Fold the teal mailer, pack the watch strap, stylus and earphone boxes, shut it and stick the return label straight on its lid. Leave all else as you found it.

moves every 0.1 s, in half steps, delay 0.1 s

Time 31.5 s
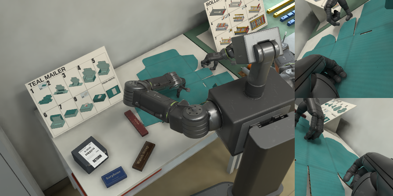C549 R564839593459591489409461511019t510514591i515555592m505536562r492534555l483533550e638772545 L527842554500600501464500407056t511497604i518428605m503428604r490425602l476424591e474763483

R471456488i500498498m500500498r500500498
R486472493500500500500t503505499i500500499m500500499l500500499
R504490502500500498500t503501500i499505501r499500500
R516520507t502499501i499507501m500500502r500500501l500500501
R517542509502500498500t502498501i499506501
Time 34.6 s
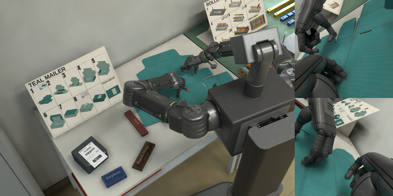C549 R536837580470595499405469497018t514518590i514561591m506536563r492534555l482533550e624766548 L527842554500600500464500407056t511496604i518427605m503427604r490425602l476424591e475763483

R477548488499500508500
R486536493
hold
R498502500
R504488502
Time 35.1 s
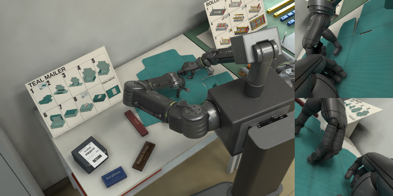C549 R533843579466594499406466497018t514518590i514561591m506536563r492534555l482533550e621772545 L527842554500600500464500407056t511496604i518427605m503427604r490425602l476424591e475763483

R514468507500500496500
R523452512501500490500
R537440518501500484500
R547438521501500482500
R547444521499500486500
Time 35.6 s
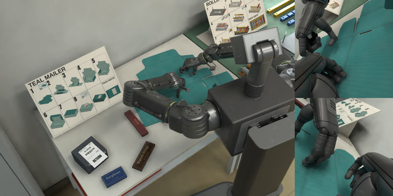C549 R538834581472596500404472497018t514518590i514561591m506536563r492534555l482533550e625763549 L527842554500600500464500407056t511496604i518427605m503427604r490425602l476424591e475763483

R543452519
R537458518
R539460517
R567460514500498496500
R600462511500494494500
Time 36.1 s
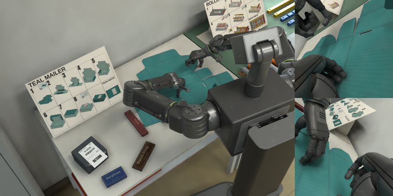C549 R545826584475597499403475497018t514518590i514561591m506536563r492534555l482533550e630755550 L527842554500600500464500407056t511496604i518427605m503427604r490425602l476424591e475763483

R626470504500492494500
R640484497501490492500
R645502488499488492500
R644520480499488492500
R638540471499488492500
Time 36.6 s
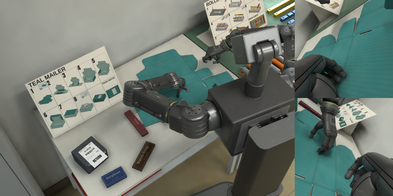C549 R570822584480598499402480491018t514518590i514561591m506536563r492534555l482533550e648749548 L527842554500600500464500407056t511496604i518427605m503427604r490425602l476424591e475763483

R631558463501488490500
R621574456501488490500
R607582453501490492500
R576564465498492494500
R544540479
